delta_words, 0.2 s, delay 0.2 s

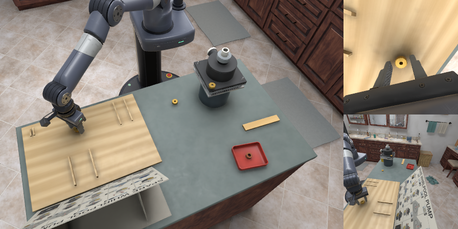R -356 899 521, 0 100 0, -88 0 48, 42. Base. Camera 1782, 3 83 55, 100 -3 0

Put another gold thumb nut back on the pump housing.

R down 8 tipaway 0 B500500500
